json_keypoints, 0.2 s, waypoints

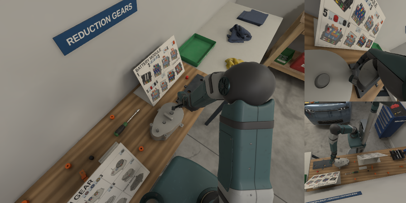R 450 353 76, 1 1 -100, 76 65 2, 0, tips 18 35 107, 19 55 109, 7 44 72. Base. Head 38 59. Camera -7 215 841, 40 32 -86, 62 -79 0
{"arm": {"points": [447.9, 351.4, 196.3, 442.0, 346.6, 76.1, 457.2, 359.6, 76.5], "thumb": [17.7, 35.0, 106.6], "index": [18.6, 55.1, 108.5], "middle": [6.6, 44.4, 71.8]}, "base": [0.0, 0.0, 0.000], "head": [0.667, 1.031]}

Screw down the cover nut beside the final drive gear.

{"arm": {"points": [448.0, 351.6, 195.8, 440.9, 345.8, 75.5, 458.8, 361.0, 76.0], "thumb": [19.8, 32.4, 105.5], "index": [18.6, 59.1, 108.5], "middle": [6.6, 44.3, 71.9]}, "base": [0.1, 0.0, 0.000]}
